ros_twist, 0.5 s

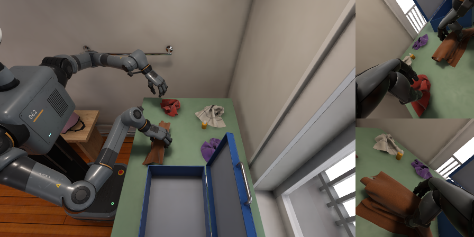R 538 47 66, 0 0 -100, 100 -10 0, 58, tips 17 7 123, 27 82 125, 6 83 124, -15 79 121. L 496 321 151, 0 1 -100, -91 41 0, 26, tips 16 -25 124, 25 -68 124, 6 -68 125, -14 -68 121. Base. Camera 666 -450 825, -5 65 -76, 100 5 -2

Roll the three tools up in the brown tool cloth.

right_twist: {linear: {x: 0.010, y: -0.014, z: 0.057}, angular: {x: 0.00, y: 0.00, z: 0.03}}
right_gripper: {position: 0.044}
right_thumb: {thumb_x: 0.000, thumb_y: 0.000, thumb_z: 0.000}
right_index: {index_x: 0.000, index_y: 0.000, index_z: 0.000}
right_middle: {middle_x: 0.000, middle_y: 0.000, middle_z: 0.000}
right_ring: {ring_x: 0.000, ring_y: 0.000, ring_z: 0.000}
left_twist: {linear: {x: 0.000, y: 0.000, z: 0.000}, angular: {x: 0.00, y: 0.00, z: 0.00}}
left_gripper: {position: 0.027}
left_thumb: {thumb_x: 0.000, thumb_y: 0.000, thumb_z: 0.000}
left_index: {index_x: 0.000, index_y: 0.000, index_z: 0.000}
left_middle: {middle_x: 0.000, middle_y: 0.000, middle_z: 0.000}
left_ring: {ring_x: 0.000, ring_y: 0.000, ring_z: 0.000}
cmd_vel: {linear: {x: 0.000, y: 0.000}, angular: {z: 0.000}}
